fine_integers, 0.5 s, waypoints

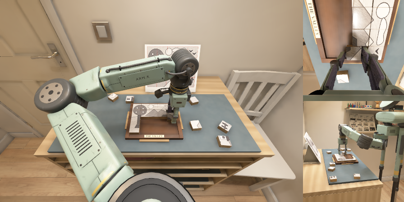R 571 -97 49, 0 0 -100, 100 0 0, 46. Base. Head 0 45. Camera 238 0 467, 71 0 -70, 0 -100 0
57097,-9742,4907,-22235,-22175,8,4609,0,0,0,-9,7813

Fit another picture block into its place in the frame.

58013,-9618,5663,-22942,-22863,-1687,4612,0,-40,5,-23,7830
